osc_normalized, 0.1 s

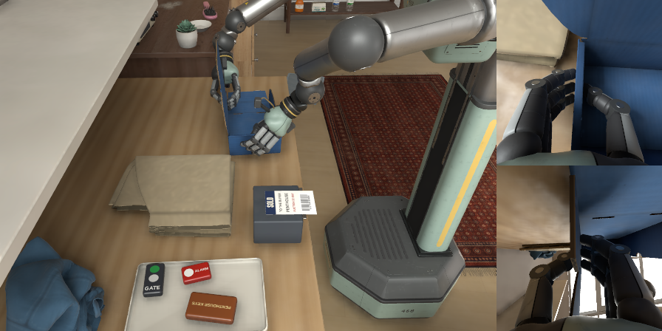R 676 -49 54, -5 84 -54, -100 -7 -1, 0, tips 0 -8 143, 23 8 145, 0 7 146, -23 6 145. L 601 156 36, 70 6 -71, 6 -100 -2, 4, tips 0 10 143, 23 -12 146, 0 -11 146, -23 -11 145. Base. Camera 601 1086 721, 0 -77 -64, -100 1 -1

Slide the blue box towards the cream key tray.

[0.000, 0.000, 0.000, 0.000, 0.000, 0.000, 1.00, 0.000, -0.019, 0.006, 0.000, 0.013, 0.003, 0.000, 0.013, 0.003, 0.000, 0.013, 0.003, 0.000, 0.000, 0.000, 0.000, 0.000, 0.000, 1.00, 0.000, 0.000, 0.000, 0.000, 0.000, 0.000, 0.000, 0.000, 0.000, 0.000, 0.000, 0.000, 0.000, 0.000, 0.000]
